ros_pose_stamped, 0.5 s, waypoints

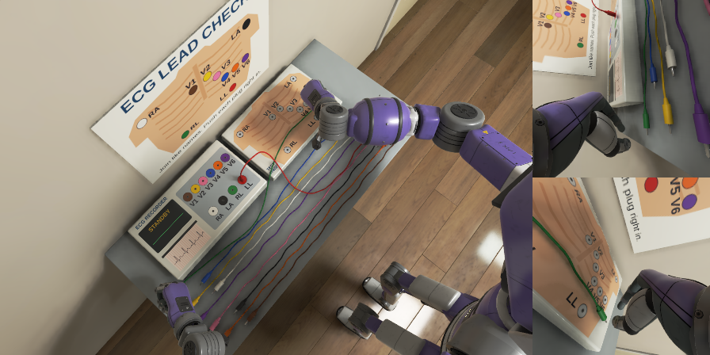R 639 -265 85, -1 -63 -77, 100 -6 4, 5, tips 15 33 124, 16 62 126, 7 43 74, -10 40 66. L 591 444 60, 50 50 -71, -72 69 -2, 5, tips 15 -32 124, 16 -62 125, 6 -43 74, -10 -40 66. Base. Camera 401 243 1054, 20 -21 -96, -75 -66 -1
right_pose: {position: {x: 0.6394, y: -0.2647, z: 0.0854}, orientation: {x: 0.691, y: 0.640, z: -0.232, w: 0.243}}
right_gripper: {position: 0.0051}
right_thumb: {thumb_x: 0.0148, thumb_y: 0.0325, thumb_z: 0.1239}
right_index: {index_x: 0.0157, index_y: 0.0619, index_z: 0.1256}
right_middle: {middle_x: 0.0066, middle_y: 0.0434, middle_z: 0.0744}
right_ring: {ring_x: -0.0101, ring_y: 0.0401, ring_z: 0.0660}
left_pose: {position: {x: 0.5906, y: 0.4444, z: 0.0601}, orientation: {x: -0.365, y: 0.849, z: 0.141, w: 0.354}}
left_gripper: {position: 0.0054}
left_thumb: {thumb_x: 0.0154, thumb_y: -0.0321, thumb_z: 0.1242}
left_index: {index_x: 0.0157, index_y: -0.0620, index_z: 0.1253}
left_middle: {middle_x: 0.0065, middle_y: -0.0431, middle_z: 0.0741}
left_ring: {ring_x: -0.0100, ring_y: -0.0403, ring_z: 0.0656}
base: {forward: 0.0000, left: 0.0000, turn_left: 0.000}

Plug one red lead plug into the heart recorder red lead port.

right_pose: {position: {x: 0.6390, y: -0.2633, z: 0.0852}, orientation: {x: 0.672, y: 0.582, z: -0.315, w: 0.331}}
right_gripper: {position: 0.0052}
right_thumb: {thumb_x: 0.0149, thumb_y: 0.0329, thumb_z: 0.1240}
right_index: {index_x: 0.0148, index_y: 0.0614, index_z: 0.1256}
right_middle: {middle_x: 0.0065, middle_y: 0.0432, middle_z: 0.0743}
right_ring: {ring_x: -0.0101, ring_y: 0.0402, ring_z: 0.0656}
left_pose: {position: {x: 0.5907, y: 0.4443, z: 0.0597}, orientation: {x: -0.365, y: 0.849, z: 0.141, w: 0.355}}
left_gripper: {position: 0.0053}
left_thumb: {thumb_x: 0.0153, thumb_y: -0.0322, thumb_z: 0.1242}
left_index: {index_x: 0.0151, index_y: -0.0612, index_z: 0.1258}
left_middle: {middle_x: 0.0065, middle_y: -0.0432, middle_z: 0.0742}
left_ring: {ring_x: -0.0100, ring_y: -0.0407, ring_z: 0.0660}
base: {forward: 0.0001, left: 0.0001, turn_left: 0.000}
